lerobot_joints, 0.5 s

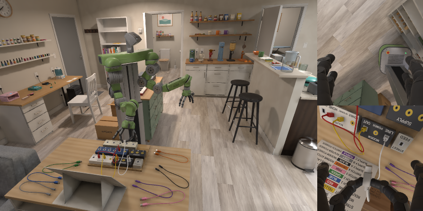R joints 10 -22 82 55 26 -131 -34, 492 -360 1031, 10 -38 -92, 45 84 -30, 126, tips 18 -83 142, 18 82 143, -18 6 142, -18 -19 147. L joints 34 -40 96 62 75 -165 132, 362 385 1046, 0 0 -100, 0 -100 0, 126, tips 18 74 147, 18 -74 147, -18 -74 147, -18 74 147. Torso joints 791. Base. Camera 1457 -771 1775, -73 54 -43, 61 79 -4
{"right_j1.pos": 9.9, "right_j2.pos": -22.3, "right_j3.pos": 82.3, "right_j4.pos": 54.7, "right_j5.pos": 26.1, "right_j6.pos": -130.7, "right_j7.pos": -34.1, "right_grip.pos": 100, "right_thumb_x.pos": 18.4, "right_thumb_y.pos": -83.3, "right_thumb_z.pos": 142.5, "right_index_x.pos": 18.4, "right_index_y.pos": 82.3, "right_index_z.pos": 142.6, "right_middle_x.pos": -18.4, "right_middle_y.pos": 5.8, "right_middle_z.pos": 141.9, "right_ring_x.pos": -18.4, "right_ring_y.pos": -18.9, "right_ring_z.pos": 147.5, "left_j1.pos": 33.7, "left_j2.pos": -39.9, "left_j3.pos": 96.3, "left_j4.pos": 61.9, "left_j5.pos": 75.2, "left_j6.pos": -165.0, "left_j7.pos": 131.5, "left_grip.pos": 100, "left_thumb_x.pos": 18.4, "left_thumb_y.pos": 74.0, "left_thumb_z.pos": 146.6, "left_index_x.pos": 18.4, "left_index_y.pos": -74.1, "left_index_z.pos": 146.5, "left_middle_x.pos": -18.4, "left_middle_y.pos": -74.1, "left_middle_z.pos": 146.5, "left_ring_x.pos": -18.4, "left_ring_y.pos": 74.1, "left_ring_z.pos": 146.5, "t1.pos": 790.7, "forward.pos": 0.0, "left.pos": 0.0, "turn_left.pos": 0.0}

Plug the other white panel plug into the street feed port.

{"right_j1.pos": -4.1, "right_j2.pos": -4.3, "right_j3.pos": 73.9, "right_j4.pos": 36.3, "right_j5.pos": 22.5, "right_j6.pos": -122.7, "right_j7.pos": 4.8, "right_grip.pos": 100, "right_thumb_x.pos": 18.4, "right_thumb_y.pos": -83.5, "right_thumb_z.pos": 142.3, "right_index_x.pos": 18.4, "right_index_y.pos": 82.1, "right_index_z.pos": 142.5, "right_middle_x.pos": -18.4, "right_middle_y.pos": -14.8, "right_middle_z.pos": 130.1, "right_ring_x.pos": -18.4, "right_ring_y.pos": 3.3, "right_ring_z.pos": 138.5, "left_j1.pos": 33.8, "left_j2.pos": -39.9, "left_j3.pos": 96.3, "left_j4.pos": 61.9, "left_j5.pos": 75.3, "left_j6.pos": -165.0, "left_j7.pos": 131.5, "left_grip.pos": 100, "left_thumb_x.pos": 18.4, "left_thumb_y.pos": 74.0, "left_thumb_z.pos": 146.6, "left_index_x.pos": 18.4, "left_index_y.pos": -74.1, "left_index_z.pos": 146.5, "left_middle_x.pos": -18.4, "left_middle_y.pos": -74.1, "left_middle_z.pos": 146.5, "left_ring_x.pos": -18.4, "left_ring_y.pos": 74.1, "left_ring_z.pos": 146.5, "t1.pos": 790.7, "forward.pos": 0.0, "left.pos": 0.0, "turn_left.pos": 0.0}
